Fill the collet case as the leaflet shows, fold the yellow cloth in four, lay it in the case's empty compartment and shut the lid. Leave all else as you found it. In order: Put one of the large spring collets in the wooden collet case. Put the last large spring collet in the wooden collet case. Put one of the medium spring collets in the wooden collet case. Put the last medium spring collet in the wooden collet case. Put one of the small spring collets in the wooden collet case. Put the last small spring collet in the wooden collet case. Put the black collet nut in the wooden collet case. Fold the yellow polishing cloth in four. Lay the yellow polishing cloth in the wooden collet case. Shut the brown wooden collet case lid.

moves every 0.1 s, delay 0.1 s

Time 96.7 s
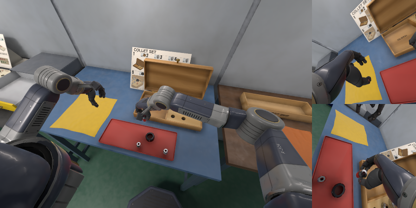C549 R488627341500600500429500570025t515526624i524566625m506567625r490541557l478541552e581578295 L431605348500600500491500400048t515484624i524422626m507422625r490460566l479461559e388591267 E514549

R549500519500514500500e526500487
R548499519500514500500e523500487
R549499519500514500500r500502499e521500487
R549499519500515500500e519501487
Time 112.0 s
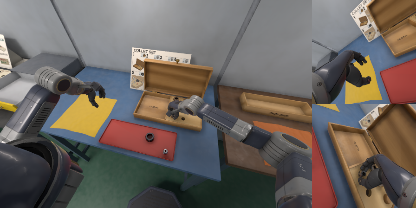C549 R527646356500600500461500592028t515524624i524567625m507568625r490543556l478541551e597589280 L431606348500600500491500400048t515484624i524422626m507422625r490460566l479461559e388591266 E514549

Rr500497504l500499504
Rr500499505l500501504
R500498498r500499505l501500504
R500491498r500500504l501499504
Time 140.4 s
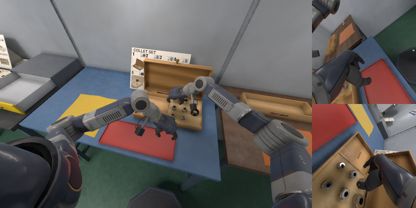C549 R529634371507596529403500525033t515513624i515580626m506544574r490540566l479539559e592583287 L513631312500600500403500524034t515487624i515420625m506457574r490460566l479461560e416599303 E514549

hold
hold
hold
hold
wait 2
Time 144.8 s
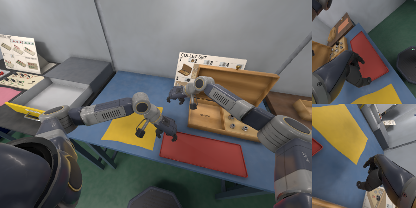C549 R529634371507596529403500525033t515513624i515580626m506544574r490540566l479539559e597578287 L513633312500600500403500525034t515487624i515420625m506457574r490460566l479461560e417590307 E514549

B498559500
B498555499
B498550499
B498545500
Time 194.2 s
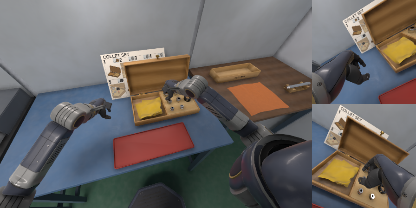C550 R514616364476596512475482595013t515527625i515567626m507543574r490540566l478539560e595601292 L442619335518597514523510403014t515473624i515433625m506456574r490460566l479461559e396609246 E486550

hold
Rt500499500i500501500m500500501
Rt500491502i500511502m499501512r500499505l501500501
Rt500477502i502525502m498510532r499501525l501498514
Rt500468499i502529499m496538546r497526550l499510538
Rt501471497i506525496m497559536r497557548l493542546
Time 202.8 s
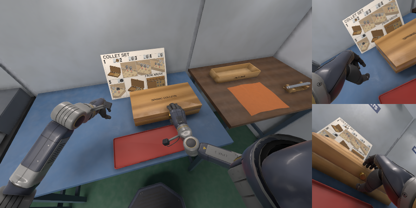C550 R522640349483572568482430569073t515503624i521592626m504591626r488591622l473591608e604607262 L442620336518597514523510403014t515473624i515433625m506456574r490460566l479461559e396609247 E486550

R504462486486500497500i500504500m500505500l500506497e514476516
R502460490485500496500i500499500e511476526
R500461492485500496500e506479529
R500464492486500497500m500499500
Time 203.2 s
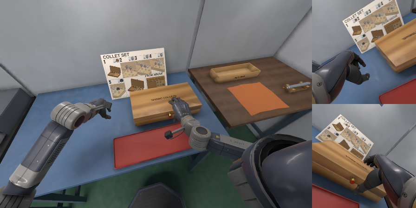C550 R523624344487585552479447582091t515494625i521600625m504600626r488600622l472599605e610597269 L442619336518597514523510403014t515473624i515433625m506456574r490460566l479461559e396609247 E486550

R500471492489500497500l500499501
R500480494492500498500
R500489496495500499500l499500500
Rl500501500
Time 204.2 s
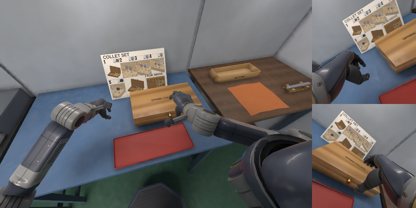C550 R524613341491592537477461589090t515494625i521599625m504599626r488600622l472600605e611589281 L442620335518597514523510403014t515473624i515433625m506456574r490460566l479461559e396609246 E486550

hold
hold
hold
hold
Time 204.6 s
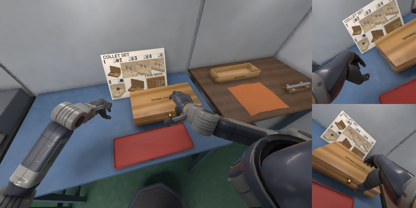C550 R523614341491592537477461589090t515494625i521599625m504599626r488600622l472600605e611589281 L442620335518597514523510403014t515473624i515433625m506456574r490460566l479461559e396609246 E486550

hold
hold
hold
hold
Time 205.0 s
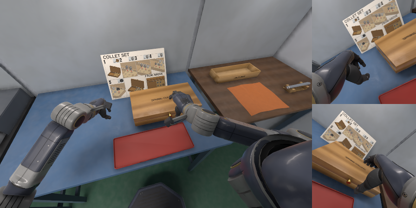C550 R523614341491592537478461589090t515494625i521599625m504599626r488600622l472600605e611589281 L442620335518597514523510403014t515473624i515433625m506456574r490460566l479461559e396609246 E486550

hold
hold
hold
hold
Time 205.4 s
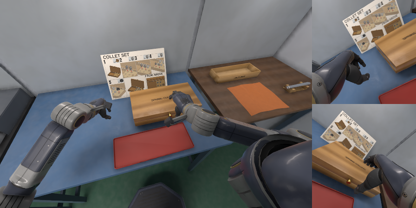C550 R523614341491592537478461589090t515494625i521599625m504599626r488600622l472600605e611589281 L442620335518597514523510403014t515473624i515433625m506456574r490460566l479461559e396609246 E486550

done
